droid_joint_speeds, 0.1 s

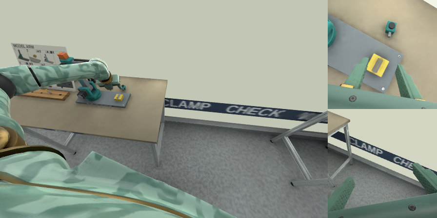R joints 143 18 98 127 32 133 122, 290 -470 353, 77 40 -50, 61 -69 38, 110. L joints 76 74 -89 95 78 -68 80, 508 503 119, 39 21 -90, 49 -87 0, 52. Torso joints 371. Base. Head 21 52. Camera 125 27 580, 57 22 -79, 36 -93 0

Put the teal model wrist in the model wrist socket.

[0.00, 0.00, 0.00, 0.00, 0.00, 0.00, 0.00, 0.00, -0.11, -0.61, 0.06, -1.12, 0.12, 0.35, -0.63, 0.52, 0.000, 0.000, 0.000, 0.00, 0.00, 0.00]
